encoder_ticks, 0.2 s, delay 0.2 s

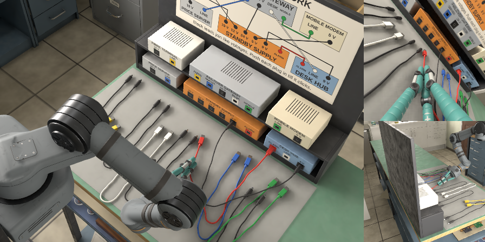R joints 24 55 107 114 78 93 -160, 505 -166 19, 93 11 -34, 34 4 94, 4. Torso joints 909. Base. Camera -137 -605 1257, 48 36 -80, 64 -77 4
2325,2673,3264,3350,2941,3101,230,4,909,0,0,2048

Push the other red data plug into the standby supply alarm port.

2336,2677,3268,3350,2936,3089,227,0,909,0,0,2048
